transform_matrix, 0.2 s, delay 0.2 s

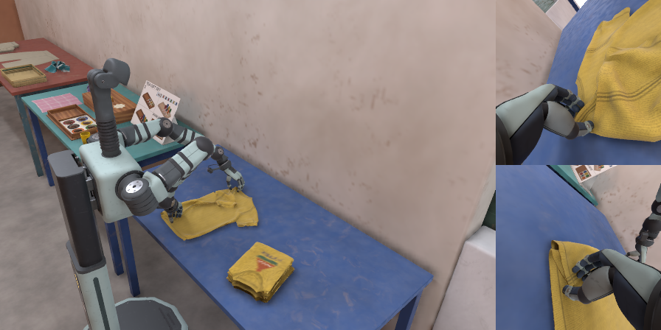R 283 48 19, -1 5 -100, 70 71 3, 27, tips 13 19 104, 18 59 105, 3 59 105, -10 60 102. L 637 100 18, -1 -4 -100, -56 83 -3, 28, tips 12 -19 104, 18 -60 105, 4 -60 105, -11 -61 102. Base. Camera -253 -1327 1151, 48 71 -51, 83 -55 2
right matrix: -0.710 0.704 -0.007 0.283 0.703 0.709 0.055 0.048 0.043 0.034 -0.998 0.019; gripper: 0.027; thumb: 0.013 0.019 0.104; index: 0.018 0.059 0.105; middle: 0.003 0.059 0.105; ring: -0.010 0.060 0.102
left matrix: -0.825 -0.564 -0.009 0.637 -0.564 0.825 -0.040 0.100 0.030 -0.028 -0.999 0.018; gripper: 0.028; thumb: 0.012 -0.019 0.104; index: 0.018 -0.060 0.105; middle: 0.004 -0.060 0.105; ring: -0.011 -0.061 0.102
base: 0.000 0.000 0.000

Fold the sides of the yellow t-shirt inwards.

right matrix: -0.709 0.705 -0.007 0.280 0.703 0.709 0.055 0.046 0.044 0.034 -0.998 0.019; gripper: 0.017; thumb: 0.013 0.024 0.104; index: 0.018 0.055 0.105; middle: 0.003 0.055 0.105; ring: -0.010 0.055 0.102
left matrix: -0.825 -0.564 -0.009 0.635 -0.564 0.825 -0.040 0.103 0.030 -0.028 -0.999 0.018; gripper: 0.019; thumb: 0.012 -0.023 0.104; index: 0.018 -0.055 0.105; middle: 0.004 -0.055 0.105; ring: -0.011 -0.057 0.102
